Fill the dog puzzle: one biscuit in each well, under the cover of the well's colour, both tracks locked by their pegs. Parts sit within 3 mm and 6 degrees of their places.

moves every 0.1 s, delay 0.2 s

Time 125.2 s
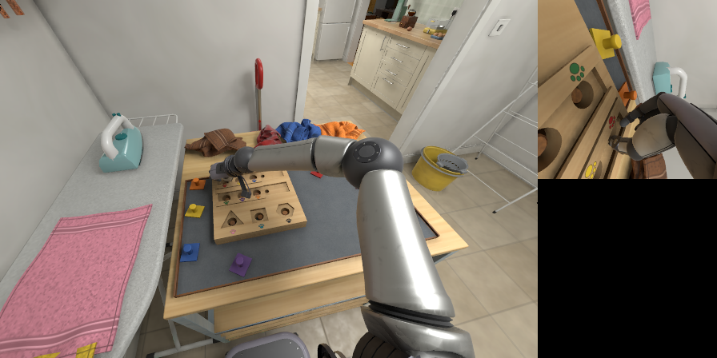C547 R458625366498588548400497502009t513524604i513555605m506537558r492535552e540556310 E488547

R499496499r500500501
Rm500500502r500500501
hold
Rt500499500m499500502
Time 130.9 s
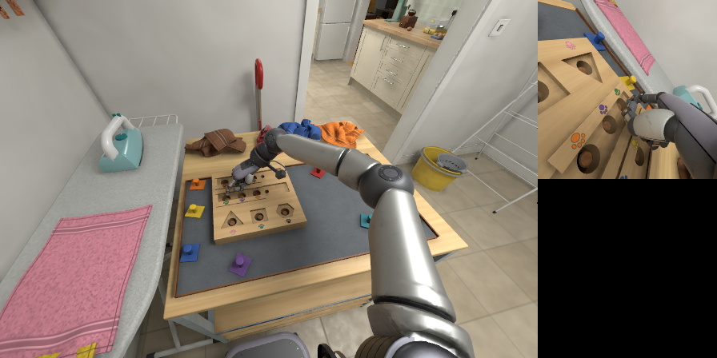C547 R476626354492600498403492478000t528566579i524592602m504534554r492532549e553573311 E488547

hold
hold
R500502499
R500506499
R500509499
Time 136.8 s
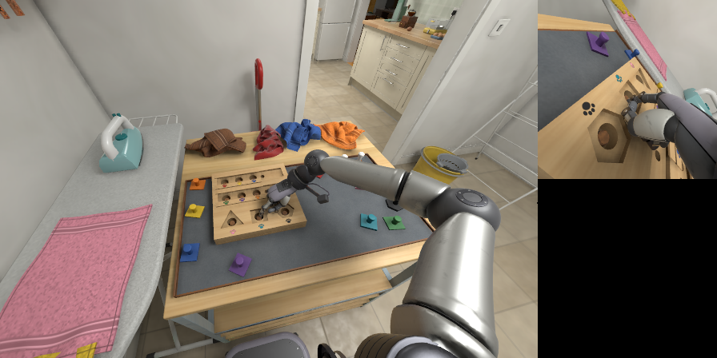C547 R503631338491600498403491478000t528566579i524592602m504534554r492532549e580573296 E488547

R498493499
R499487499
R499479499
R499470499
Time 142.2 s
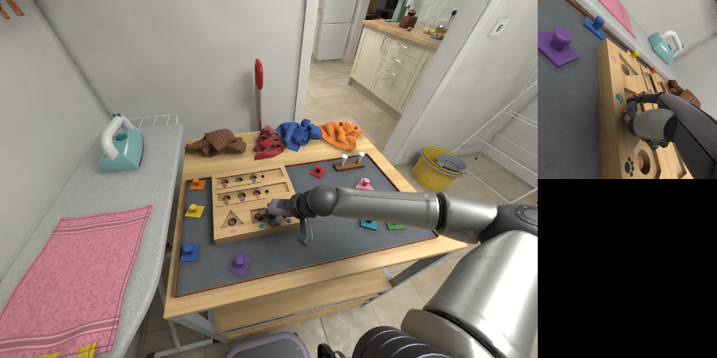C547 R501631326492600504412491546000t528566579i524593602m504534554r492532549e590568285 E488547

R501498501
R500493500
R500487500
R499479500
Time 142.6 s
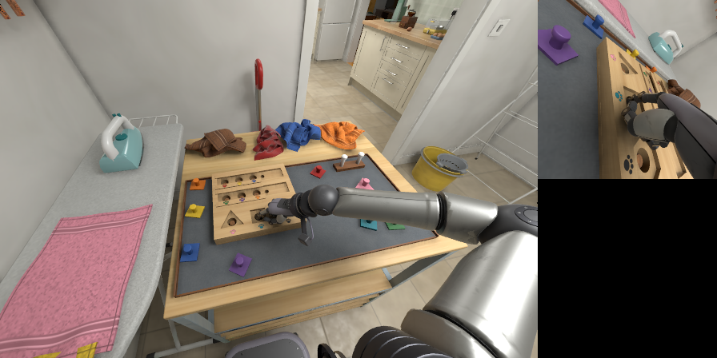C547 R502630327492600504412491546000t528566579i524593602m504534554r492532549e591568284 E488547

R498474501
R492470508498500497500
R486471516497500494500
R482479520496500493500
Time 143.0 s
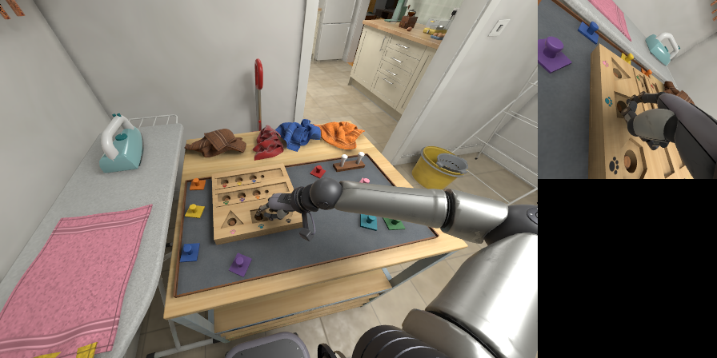C547 R501621328494600503412493546000t528566579i524592602m504534554r492532549e591566284 E488547

R483488519497500494500
R489496512
hold
R498499501
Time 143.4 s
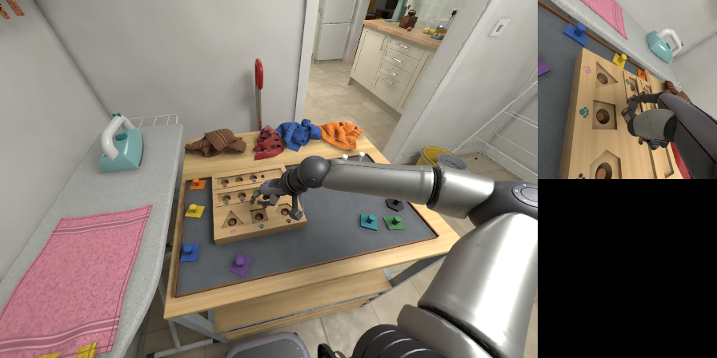C547 R497617334500600500411500546000t528566579i524592602m504534554r492532549e583560291 E488547

hold
hold
R504499491501500501500e510507492
R509502483502500503500
R514513478503500505500
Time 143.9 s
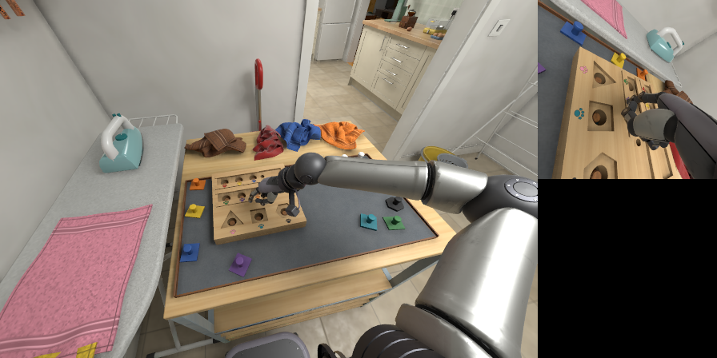C547 R497617334500600500411500546000t528566579i524592602m504534554r492532549e583560291 E488547

R514524478503500507500
R509528484
R504524491501500503500
R500515497501500501500
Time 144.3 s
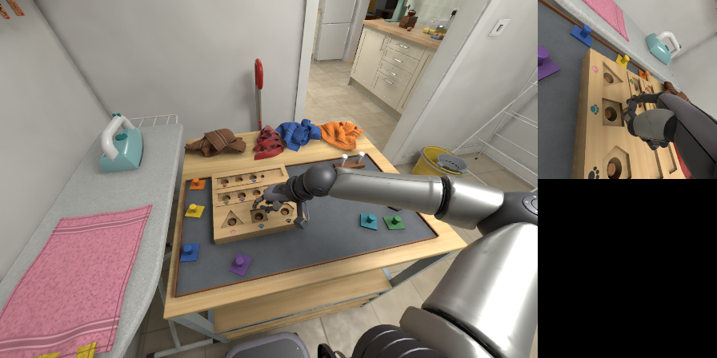C547 R501622328494600503412493546000t528566579i524592602m504534554r492532549e590566285 E488547

hold
hold
hold
hold
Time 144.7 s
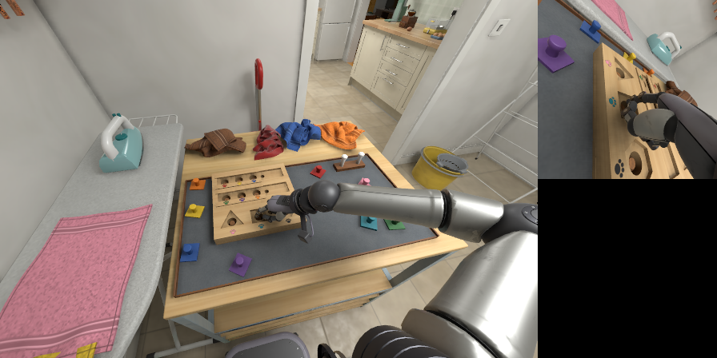C547 R501627327492600504412491546000t528566579i524592602m504534554r492532549e591567284 E488547

R500504499
R500508498
R500511498
R500510499
R500506501
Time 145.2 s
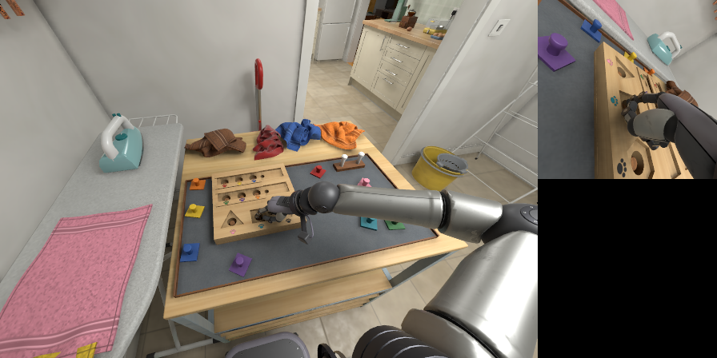C547 R501629326492600504412491546000t528566579i524592602m504534554r492532549e591568284 E488547

R501503502
R501499502
R500498501
R499497499
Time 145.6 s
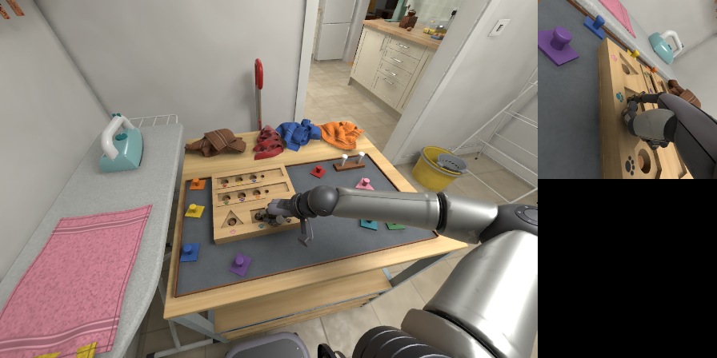C547 R502631327492600504412491546000t528566579i525593602m504534554r492532549e591568285 E488547

R497498498
R497500497
R498502498
R500503500
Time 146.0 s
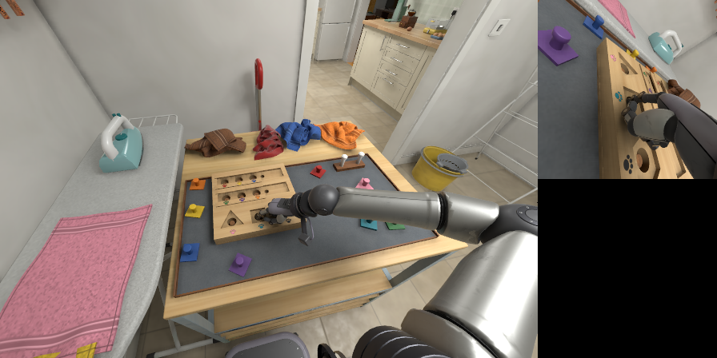C547 R502630326492600504412491546000t528566579i524592602m504534554r492532549e590568285 E488547

R501502502
hold
R500498501
R500493501
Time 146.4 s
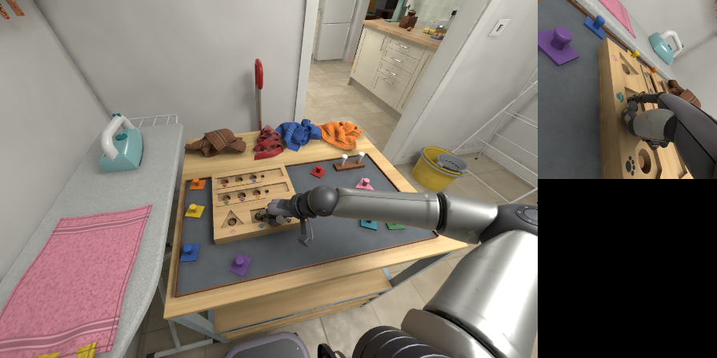C547 R502631327492600504412491546000t528566579i525593601m504534554r492532549e590568285 E488547

R500487500
R499479500
R498473501
R492470508498500497500
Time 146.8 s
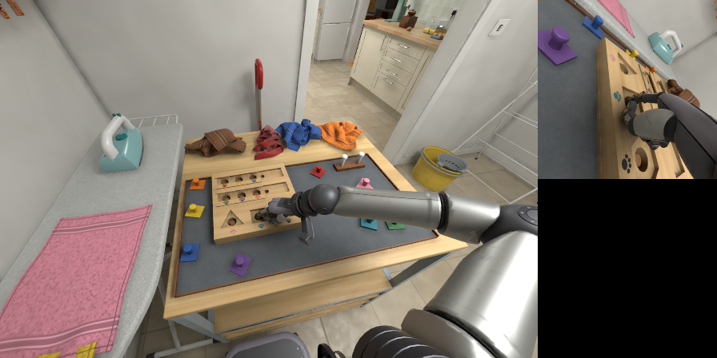C547 R502628327492600504412491546000t528566579i524592602m504534554r492532549e591567284 E488547

R486470516497500494500
R482478520496500493500
R483488519497500494500e479487521
R489495512
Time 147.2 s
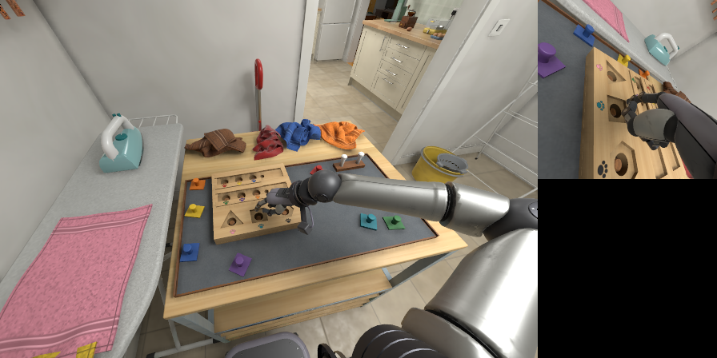C547 R499618331497600502411497546000t528566579i524592602m504534554r492532549e586561288 E488547

R495499505
hold
hold
hold
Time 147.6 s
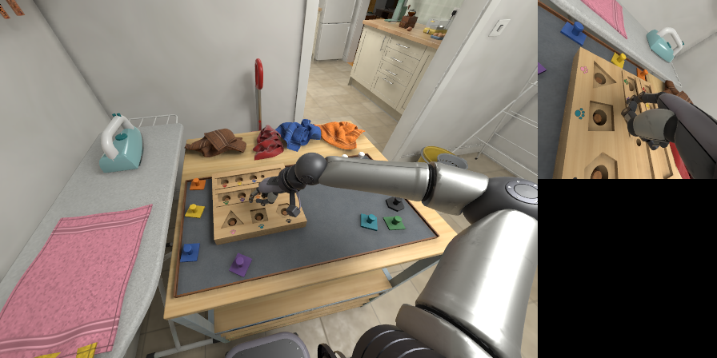C547 R497617334500600500411500546000t528566579i524592602m504534554r492532549e583560291 E488547

Rt500495507m500499504
Rt497476521i498499502m500500519r500500501
Rt492452526i497497502m500522544r500501503
Rt489438519i496497502m501550546r500501504
Rt487445505m501549530r500501504
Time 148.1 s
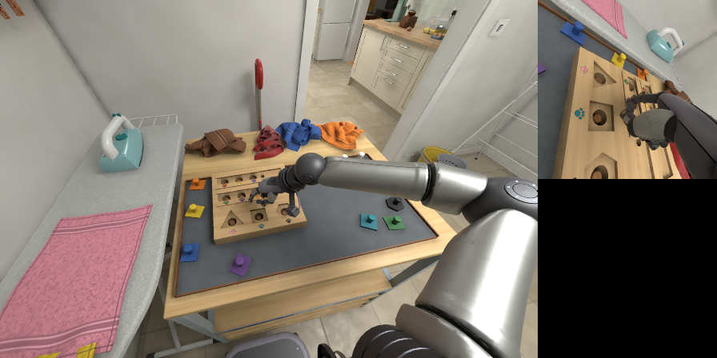C547 R497617334500600500411500546000t527553593i523593603m504532566r492532550e583560291 E488547

Rm501537509r500501504
Rm500518500
Rt498493498r500501501
hold
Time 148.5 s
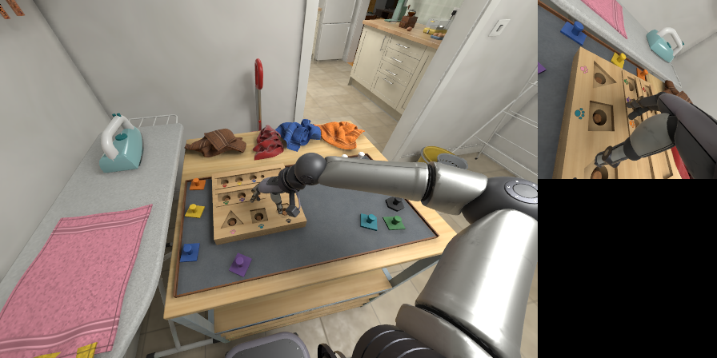C547 R497617334500600500411500546081t513494604i520590604m505584606r492533555e583560291 E488547

R501499499t500510501i500494501m500495499
R509497499t500516501i500488501m500488499
R522496498t500515501i500486501m500488500
R542495497t500511500i500488500m500487500
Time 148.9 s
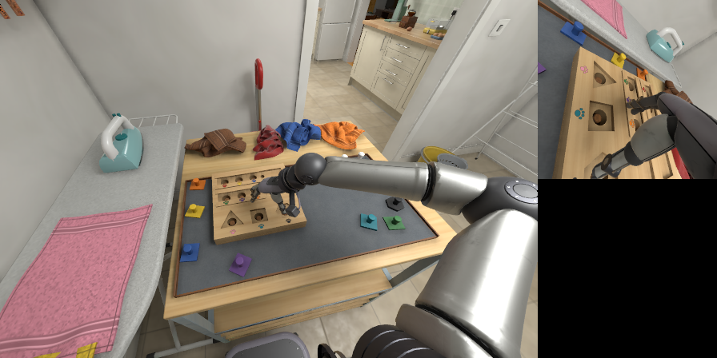C547 R497617334500600500411500546078t513495604i520586605m505586605r492534555e584560291 E488547

R559497496t500512500i500488500m500488500
R571498496t500506500i500489500m500488500
R577499495t500506500i500496500m500495500
R579499495i500496500m500495500
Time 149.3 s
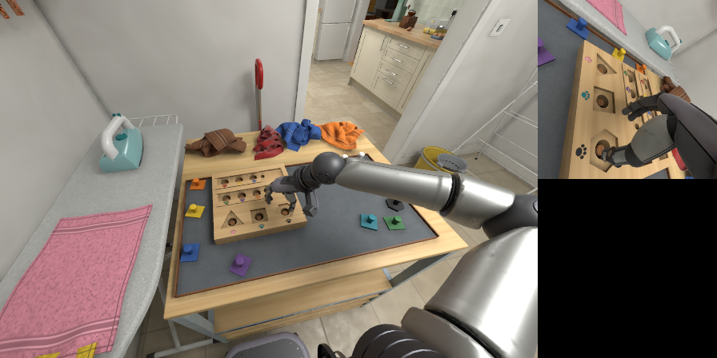C547 R511616333500600500411500547046t513511605i520569605m505570605r492534555e594566279 E488547

R580499495t500506499m500498499
R581500495t500499500i500499500m500499500
R581500496t500499500i500499500m500499500
R580502496t500499500
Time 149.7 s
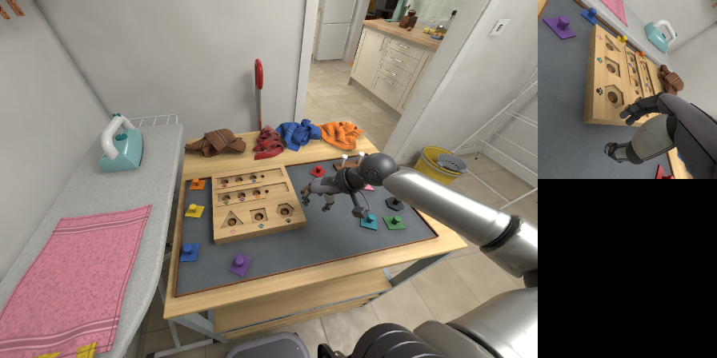C547 R537616332499600501411499546035t513516604i520564606m505564605r492534555e602578261 E488547

R575505496
R565511496
R551515497
R532518498
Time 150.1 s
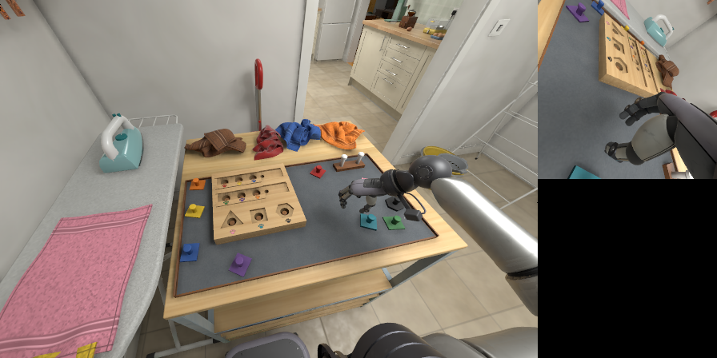C547 R566618331499600501411499546036t513515604i520564606m505563605r492534555e603586251 E488547

R516517499
hold
R500505500
hold
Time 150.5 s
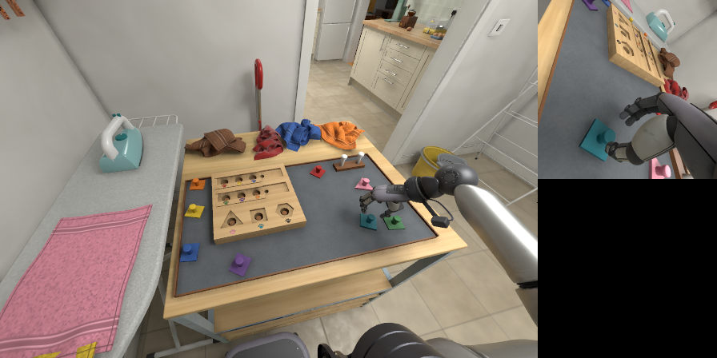C547 R574623330500600500411500546036t513515604i520564606m505563605r492534555e603587249 E488547

hold
hold
R499504501t500505500i500494500m500496500
R499508501
R499511501i500494500m500496500
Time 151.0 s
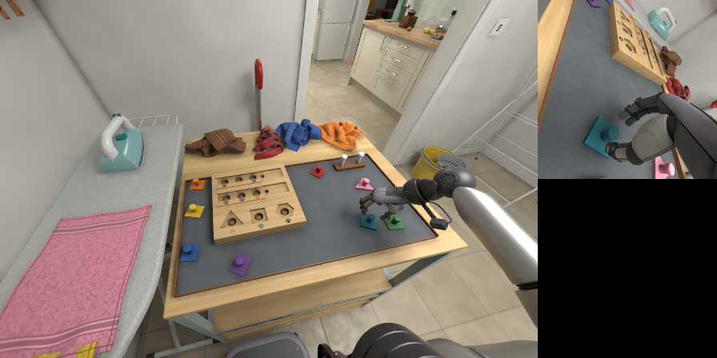C547 R574624330500600500411500546035t513515604i520563606m505563605r492534555e603587249 E488547

R499510500t500504500i500494500m500496500
R499506500t500504500i500494500m500496500
R499503500i500494499m500496500
Rt500504500i500494499m500496500
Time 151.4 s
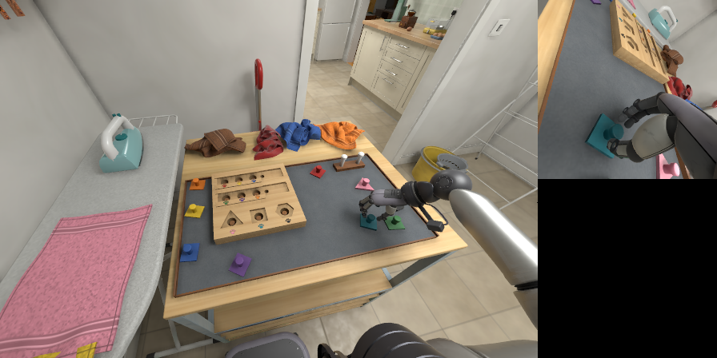C547 R574627330500600500411500546022t513521604i520554606m505557605r492534555e603587249 E488547

Rt500504500i500496500m500496500
Rt500499500i500501500m500496500
Ri500501500m500496501
Rm500496501
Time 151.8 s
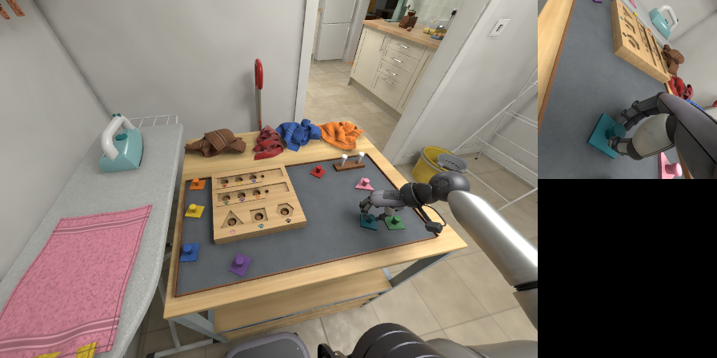C547 R574627330500600500411500546017t513523605i520551606m505553605r492534555e603587249 E488547

Rm500495500
R499494500t500503500i500499500m500499499
R498485500499499500500t500508499i499496499m500498498r500500499
R487474500499497500500i499497499r500500497
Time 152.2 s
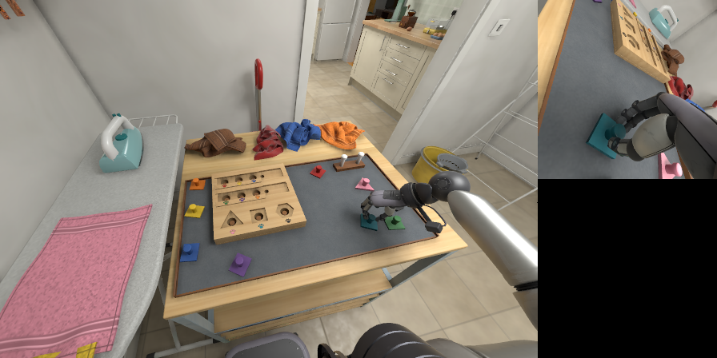C547 R574628330500600500411500546017t513521605i520552606m505549606r492534555e603587249 E488547

R471464501499494501500i499497499
R450464501498491502500t501506498i499496499m500497499
R433472502498489503500t501507498m500496499r500500498
R422484502497487503500t501508498r500500498
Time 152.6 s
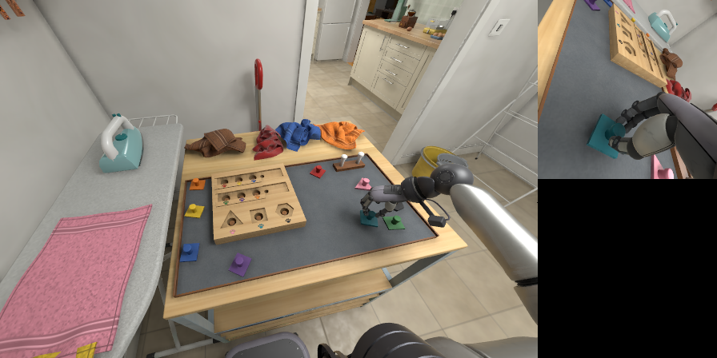C547 R569619330499600499410500543014t512524605i520552605m505549605r492534553e603585252 E488547

R417493502497485503500r500500498
R416498501497484503500t501509497i500495498m500496498r500500498
R416500501497483504500t501510497i499494498r500500498
R416500501497484504500t501511497r500500498e472468555
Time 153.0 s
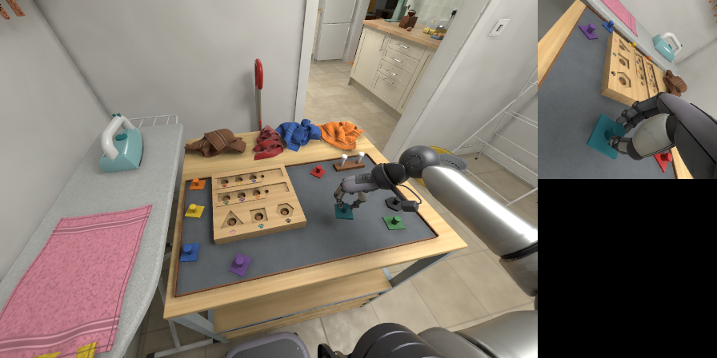C547 R541613331497600495404498526014t513524604i520551605m505549605r492534550e601575265 E488547

R415500502497484504500i499494498r500501498
R416500502497485504500
R419501502498487504500
R428502501498489503500
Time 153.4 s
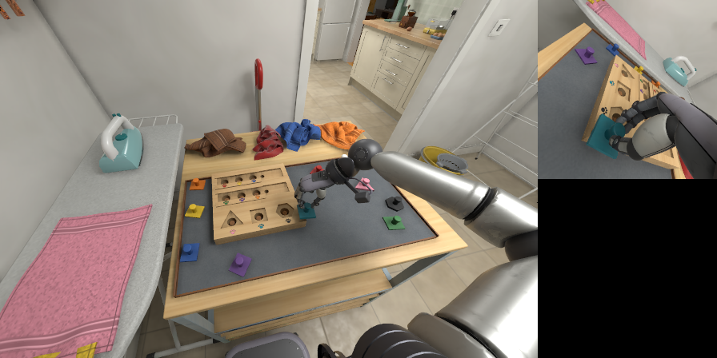C547 R517614332495599491401496510013t513524604i520551605m505549605r492535548e590564284 E488547

R441504501499492503500r500501499
R457506501
R474508500500498501500
R487507500
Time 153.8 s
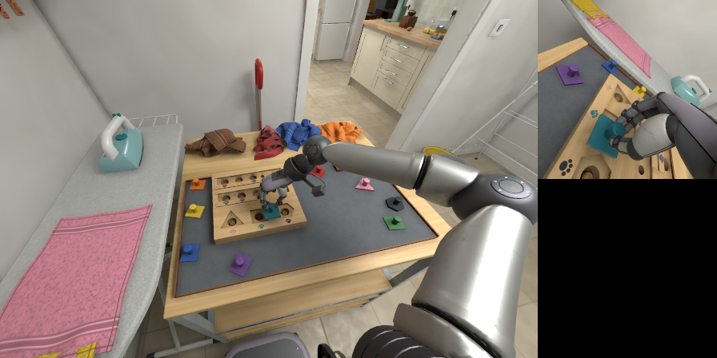C547 R494615332493599488400493498013t513524604i520551605m505549605r492536547e577560297 E488547

R495505500
hold
hold
R499499499
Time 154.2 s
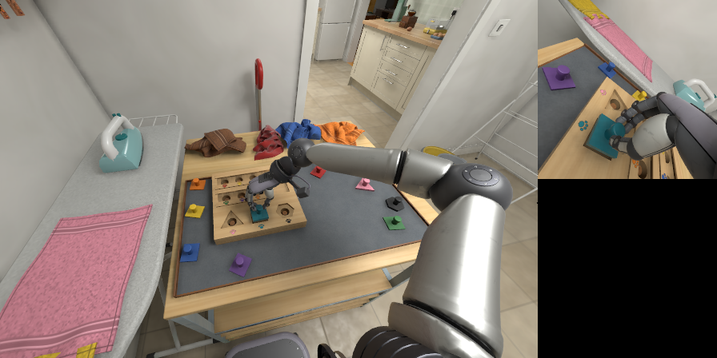C547 R490617332493599487400492497013t513524604i520551605m505549605r492536547e574560299 E488547

hold
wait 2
R500500500498503502500
R500501501495505504500
R501503501495505504500
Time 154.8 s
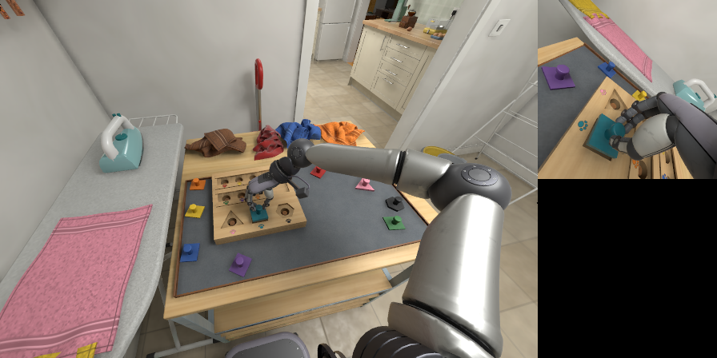C547 R490617332491599487400491498013t513524604i520551605m505549605r492536547e575560299 E488547

R500504500497503502500
R500503501
R501502502
R501501502501500499500
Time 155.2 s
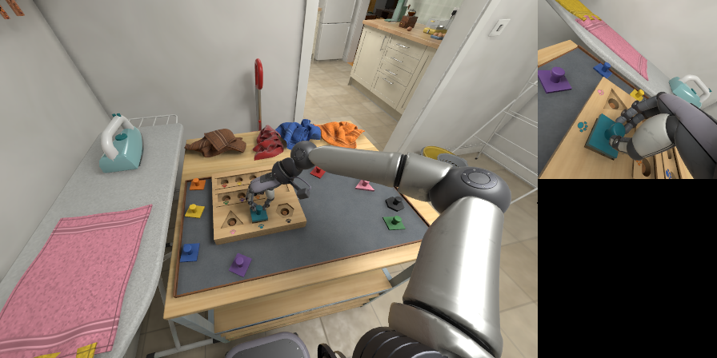C547 R490618333488598483401488502013t513524604i520551605m505549605r492536547e575562298 E488547

R500502500502500499500
R498503498505500497500
R497504496507500495500
R497503495509500494500
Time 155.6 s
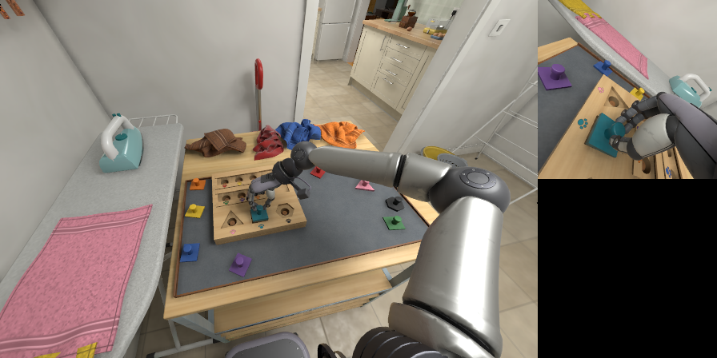C547 R490619333489598485401489502013t513525604i520552605m505549605r492536547e575562298 E488547

R496503495508500495500e500493498
R497502495506500497500e500497499
R498501497503500498500
hold
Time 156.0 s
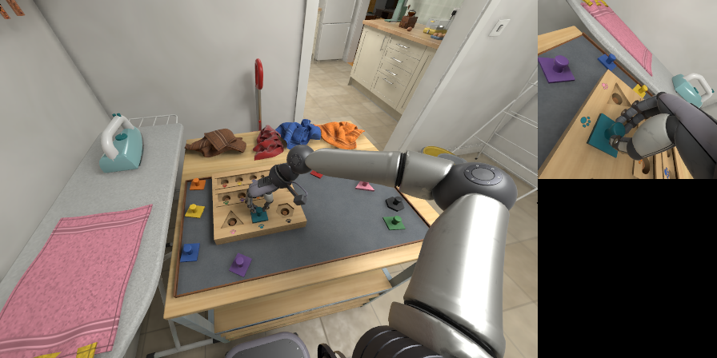C547 R489620332495600494400495502013t513525604i520552605m505549605r492536547e575559298 E488547

R499500499
hold
Rt500510497i499493498m500497499
hold
hold
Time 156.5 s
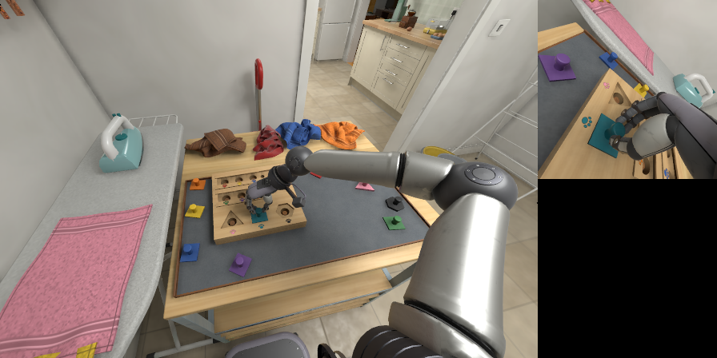C547 R489621332496600495400496502013t513525604i520552605m505549605r492536547e575559298 E488547

hold
hold
R499500499
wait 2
Rt501505499i499497499m500499500
Rt501500500i500501500m500499500
Rt500499500i500502500m500502500
Rt500497500i500503500m500503500
Rt500496500i500504500m500504500
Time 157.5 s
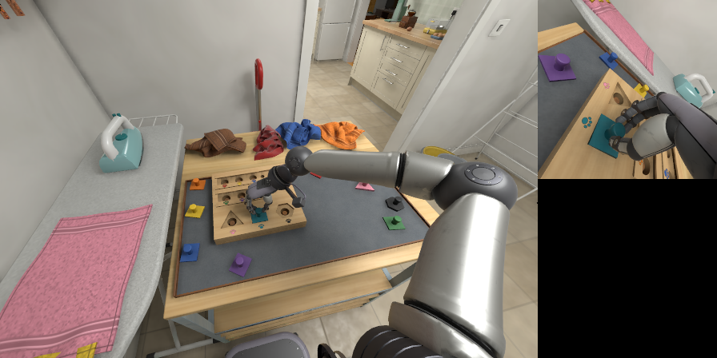C547 R489621332496600495400496502015t513523604i521553605m505549605r492536547e575559298 E488547

Rt500492500i500508500m500512500r500499502
Ri500509500m500512500r500499504
Rt500496500r500499504
Rr500499505
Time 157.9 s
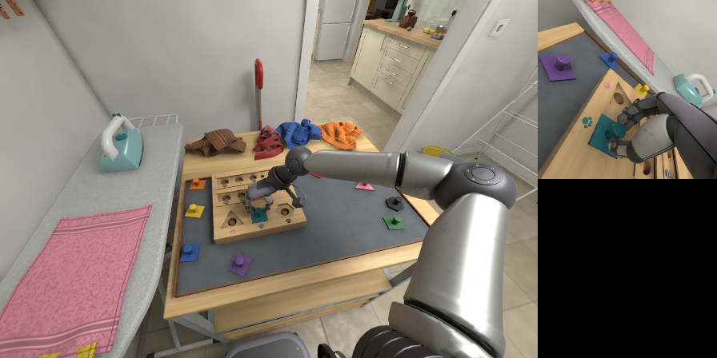C547 R489621332496600495400496502031t512517604i521560605m505560605r492535549e575559298 E488547

Ri499501500r500499505
hold
hold
Rr500500501
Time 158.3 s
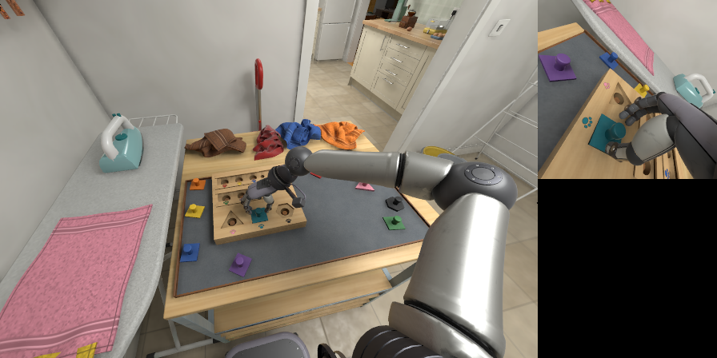C547 R489621332496600495400496502036t512515604i520563605m505564605r492534555e575559298 E488547

R499499499
R500493499
R500484499
R509481508500504500500
R526486525500510499500
R543493542500519499500
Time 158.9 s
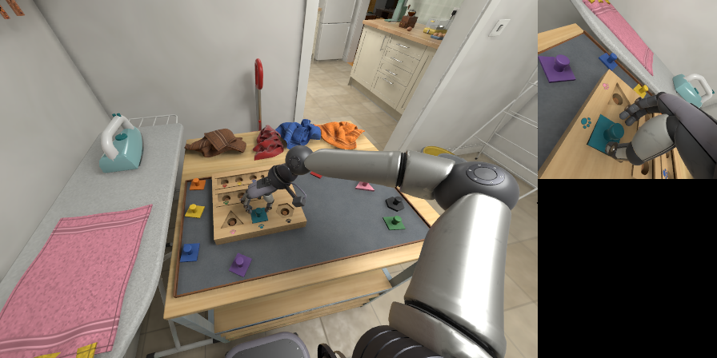C547 R490618332496600495400496502036t512515604i520563605m505564605r492534555e575558297 E488547

R555498553501526498500
R559499557501532498500e517504486
R560499558501537498500
R560499558501539497500
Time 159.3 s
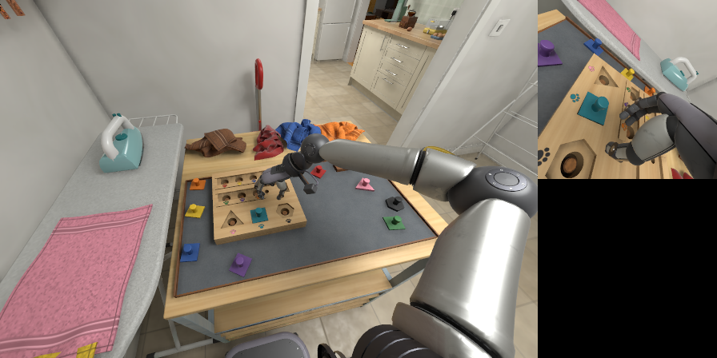C547 R503616345496600496403497523036t512515604i520563605m505564605r492534555e581558293 E488547

R561499558501540497500
R560500558501539497500
R560502558501537497500
R555508553501532497500e488502512
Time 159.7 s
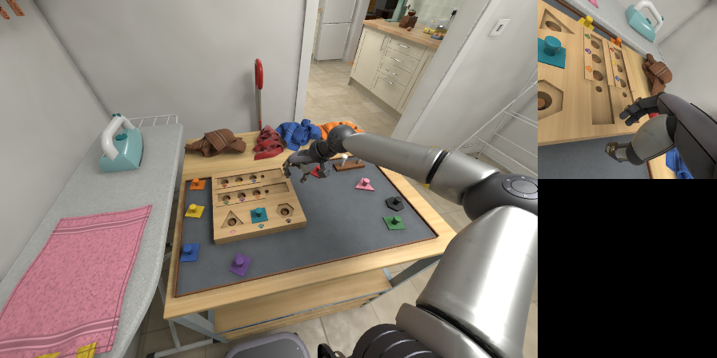C547 R524616365497600498422499562036t512515604i520563605m505564605r492534555e582558291 E488547

R546515545501525498500e488509513
R533521532501517498500
R518522519501510499500
R507517508501505499500
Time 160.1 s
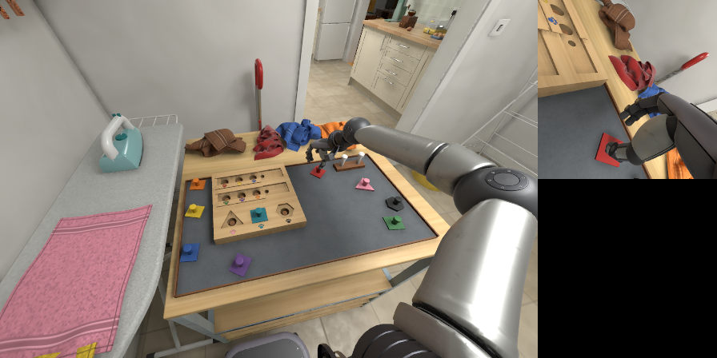C547 R542619382499600499448500586036t512515604i520563605m505564605r492534555e578559295 E488547

R501510502
hold
hold
hold
